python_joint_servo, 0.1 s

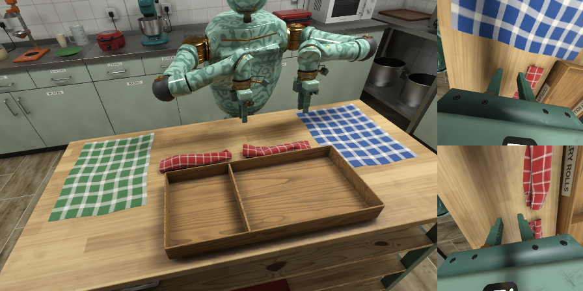R joints 93 35 -72 122 129 -131 43, 446 -123 110, 13 1 -99, 99 -3 13, 32. L joints 102 38 -82 120 125 -117 30, 458 125 112, 13 0 -99, 99 -3 13, 31. Torso joints 227. Base. Camera 1186 -357 606, -76 13 -63, 22 97 -6
right.servo_j([1.617, 0.606, -1.254, 2.133, 2.251, -2.285, 0.753])
right.gripper.move(0.032)
left.servo_j([1.783, 0.659, -1.437, 2.103, 2.174, -2.041, 0.516])
left.gripper.move(0.031)
torso.move(0.227)
base.move(0.000, 0.000, 0.000)

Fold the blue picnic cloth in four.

right.servo_j([1.621, 0.602, -1.258, 2.132, 2.252, -2.286, 0.758])
left.servo_j([1.782, 0.664, -1.435, 2.106, 2.173, -2.040, 0.513])
base.move(0.007, 0.034, 0.057)
